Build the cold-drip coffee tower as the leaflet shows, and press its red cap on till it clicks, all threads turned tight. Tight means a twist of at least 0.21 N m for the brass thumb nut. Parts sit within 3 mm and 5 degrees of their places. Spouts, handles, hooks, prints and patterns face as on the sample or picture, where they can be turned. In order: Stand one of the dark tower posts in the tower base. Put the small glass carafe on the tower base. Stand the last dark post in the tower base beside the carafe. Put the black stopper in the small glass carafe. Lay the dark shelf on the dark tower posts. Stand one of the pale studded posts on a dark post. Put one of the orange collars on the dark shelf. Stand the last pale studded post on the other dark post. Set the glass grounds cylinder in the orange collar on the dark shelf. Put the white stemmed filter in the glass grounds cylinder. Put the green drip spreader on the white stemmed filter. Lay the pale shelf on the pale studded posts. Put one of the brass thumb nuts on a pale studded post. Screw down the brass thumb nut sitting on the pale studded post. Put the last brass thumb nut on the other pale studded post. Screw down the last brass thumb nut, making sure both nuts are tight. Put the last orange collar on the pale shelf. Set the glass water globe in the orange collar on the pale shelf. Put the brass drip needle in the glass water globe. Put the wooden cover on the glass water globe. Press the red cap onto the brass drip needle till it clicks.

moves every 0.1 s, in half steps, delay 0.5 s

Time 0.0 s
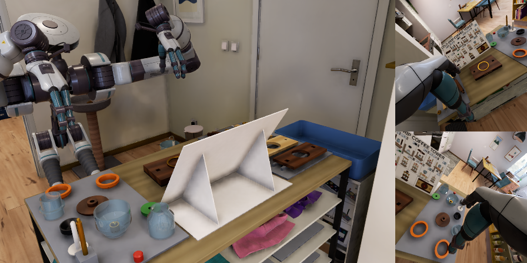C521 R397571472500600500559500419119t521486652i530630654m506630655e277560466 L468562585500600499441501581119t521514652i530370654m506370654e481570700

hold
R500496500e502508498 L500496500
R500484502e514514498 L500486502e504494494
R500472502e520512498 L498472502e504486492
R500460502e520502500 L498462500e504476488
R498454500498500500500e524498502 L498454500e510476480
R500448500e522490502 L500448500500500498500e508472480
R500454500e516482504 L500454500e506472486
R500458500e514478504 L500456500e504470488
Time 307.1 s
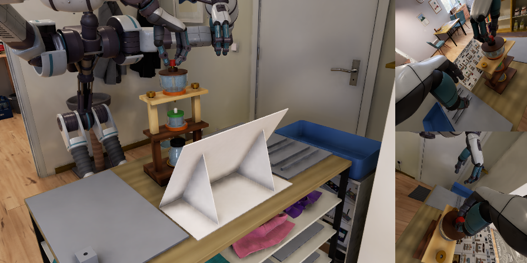C521 R478538516501600500586499551015t521539653i529577654m506571655e345482485 L518537561500600499482501598059t521482653i534402654m509402654e527537687

R500512498t504530489i499480492m501490495
R500514498t504533487i499478492m501489495
R500516498t504535486i499477491m501488495
R500520498
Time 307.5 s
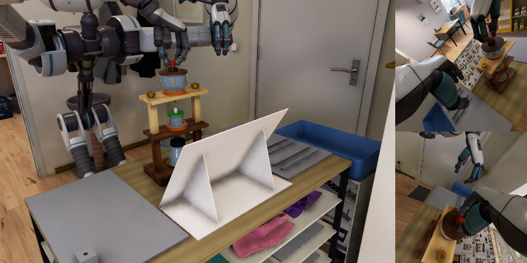C521 R478538517501600500586499551014t521539653i530576654m505571655e345482485 L518537561500600499482501598059t521482653i534402654m509402654e527537687

R500522498
R500526498t504536485i499479491
R500528498
R500530496
R500532496
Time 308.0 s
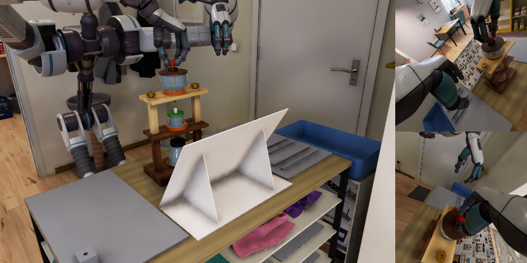C521 R478538517502600500586498551012t522540653i531575654m506571654e345483484 L518537561500600499482501598059t521482653i534402654m509402654e527537687

hold
hold
hold
R500516496500500502500
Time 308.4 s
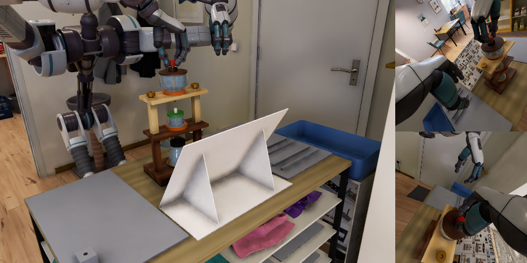C521 R478539517502600500586498551012t521541653i532575653m506571654e345483484 L518537561500600499482501598059t521482653i534402654m509402654e527537687

R500504496500500500500t503527490i498485495m500491496
R500502496500498500500t501509498i499495499m500497499
R500504498500496500500t500499500i500500499m501500500
Ri500500499m501500500
Rm500501500
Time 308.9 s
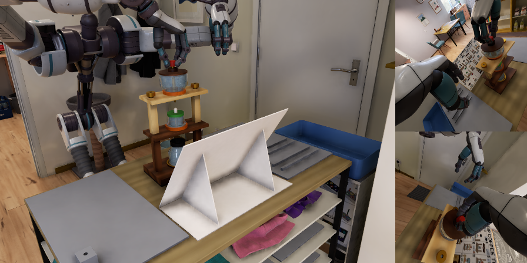C521 R478539516502600500586498551011t522541653i532575653m506571654e345483484 L518537561500600499482501598059t521482653i534402654m509402654e527537687

Rt500500499i500501500
R500502500t500498499i500503500m500503499
R500490500t499494500i500508501m500510500
R500472498500504500500t499496501i499506501m500510500
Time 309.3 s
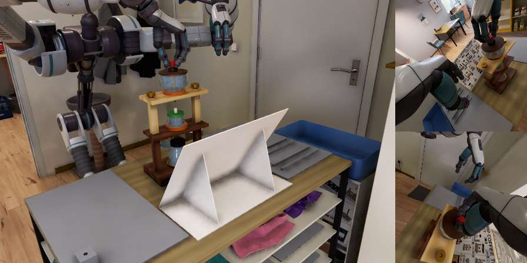C521 R478539516503600500585498552015t522539653i532576653m506572655e344484484 L518537561500600499482501598059t521482653i534402654m509402654e527537687

R494450494t500496501i498506501m500509501
R484440486t500495500i498507500m500507500
R462454458500502500500t500492500i499510500m500508500
R446478432500504502500t500490500i500511500m500509500
R436498416502506502500t500489500i500511500m500510500e436518488
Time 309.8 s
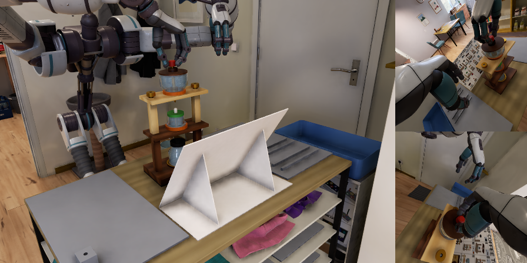C521 R478538516502600500585498552025t521535652i532582654m506579654e344483484 L518537561500600499482501598059t521482653i534402654m509402654e527537687

R434510414t500491500m500508500e436522488
R434518416500504502500i500503500
R436522420498506502500i500499500
R438524422
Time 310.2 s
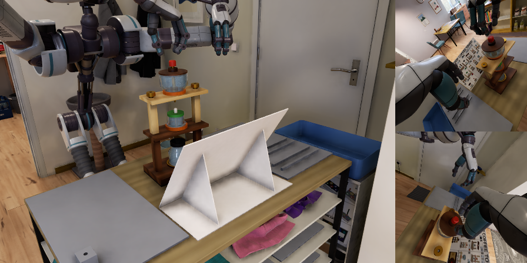C521 R472528510503600499587498550042t521528653i530592654m506589654e336482484 L518537561500600499482501598059t521482653i534402654m509402654e527537687

R436524422500504502500i500498500
R436522424500504502500
R438522428500504502500
R450518444e464516500
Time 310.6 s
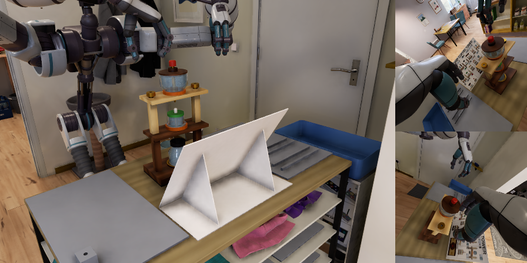C521 R458530492502600500588498547061t521518653i530601654m506598655e323487481 L518537561500600499482501598059t521482653i534402654m509402654e527537687

R464512464
R484504484
R496502496
hold
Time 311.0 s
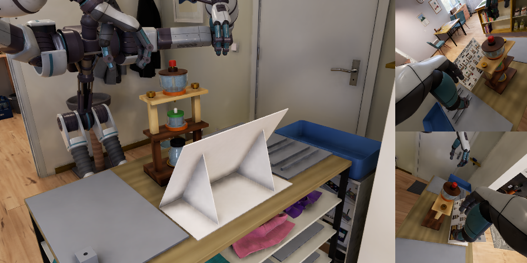C521 R445535476502600500590499544061t521517653i530599654m506598655e312494480 L518537561500600499482501598059t521482653i534402654m509402654e527537687

hold
hold
hold
R500500500500502500500
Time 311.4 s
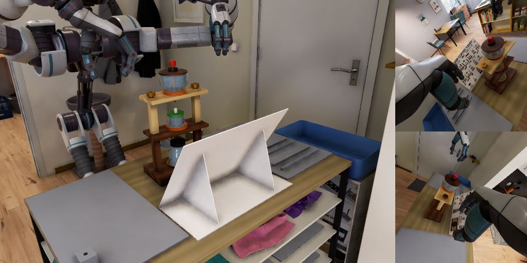C521 R438537469501600500590499543061t521517653i530598654m506598655e308496480 L518537561500600499482501598059t521482653i534402654m509402654e527537687

hold
hold
hold
hold
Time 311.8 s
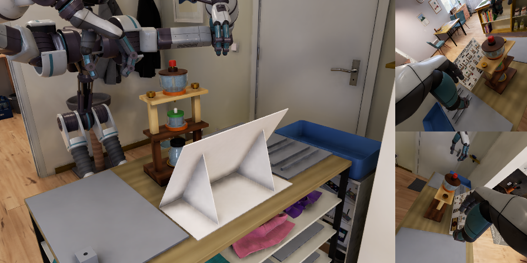C521 R438537469501600500590499543061t521517653i530598654m506598655e308496480 L518537561500600499482501598059t521482653i534402654m509402654e527537687

hold
hold
hold
hold
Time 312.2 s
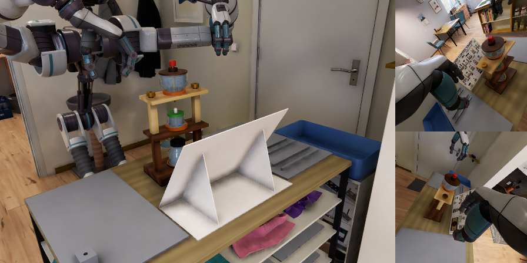C521 R439537469501600500590499543061t521517653i530598654m506598655e308496480 L518537561500600499482501598059t521482653i534402654m509402654e527537687

hold
hold
hold
hold
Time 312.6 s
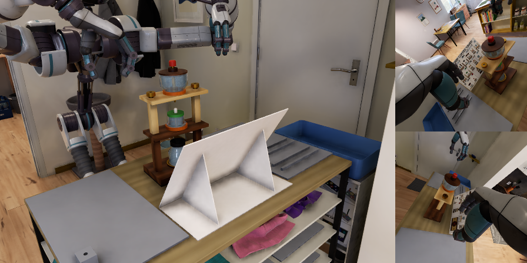C521 R438537469501600500590499543061t521517653i530598654m506598655e308496480 L518537561500600499482501598059t521482653i534402654m509402654e527537687

hold
hold
hold
hold
